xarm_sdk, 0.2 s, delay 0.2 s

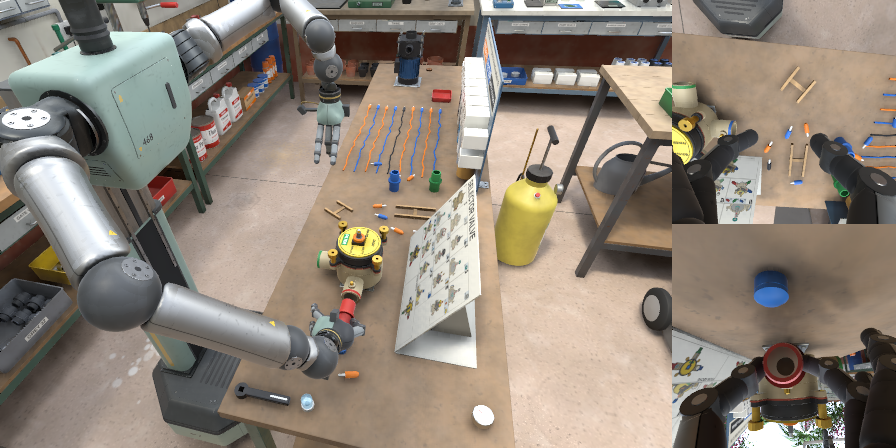R 577 -147 59, 1 79 -62, -100 1 -1, 27, tips 0 -23 144, 23 78 145, 0 22 146, -23 78 145. L 455 302 285, 0 1 -100, -1 100 1, 50, tips 0 35 145, 23 -103 129, 0 -33 147, -23 -100 131. Base. Camera 725 -681 857, -21 73 -65, 97 23 -5
right.set_servo_cartesian([576.9, -146.7, 59.4, -179.1, 51.9, -89.7])
right.set_gripper_position(183)
right.move_thumb(0.0, -23.4, 144.2)
right.move_index(23.0, 78.0, 144.9)
right.move_middle(0.0, 21.5, 145.6)
right.move_ring(-23.0, 77.8, 144.7)
left.set_servo_cartesian([454.9, 302.2, 285.4, 179.7, 0.2, -179.7])
left.set_gripper_position(334)
left.move_thumb(0.0, 34.6, 145.0)
left.move_index(23.0, -103.1, 128.7)
left.move_middle(0.0, -32.7, 146.6)
left.move_ring(-23.0, -100.3, 131.3)
base.move(0.0, 0.0, 0.0)

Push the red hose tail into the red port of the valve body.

right.set_servo_cartesian([577.6, -137.5, 58.1, -179.0, 52.8, -89.6])
right.set_gripper_position(83)
right.move_thumb(0.0, 5.6, 130.7)
right.move_index(23.0, 78.6, 145.2)
right.move_middle(0.0, -19.5, 122.1)
right.move_ring(-23.0, 78.8, 144.7)
left.set_servo_cartesian([454.8, 302.0, 285.4, 179.6, 0.2, -179.7])
left.set_gripper_position(336)
left.move_thumb(0.0, 34.9, 145.0)
left.move_index(23.0, -103.0, 128.7)
left.move_middle(0.0, -32.5, 146.6)
left.move_ring(-23.0, -103.3, 128.4)
base.move(0.0, 0.2, 0.0)
